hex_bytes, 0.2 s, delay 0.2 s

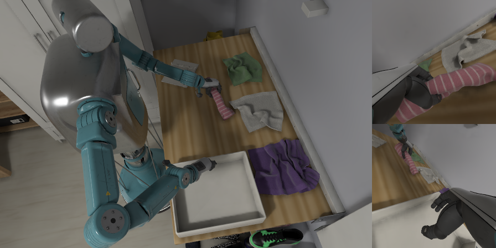R -37 978 395, -1 99 10, 82 -5 58, 50, tips 15 14 124, 21 79 125, 4 80 125. L 42 1070 865, 14 99 -3, -85 10 -51, 12, tips 14 -35 123, 22 -62 124, 4 -62 124. Base. Camera 1915, -9 84 54, 99 11 0

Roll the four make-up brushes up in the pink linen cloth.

80080080080080080078D8008008008008008008008008007927D67B5823826847FEC7FF7F3800800800800800800800800800800
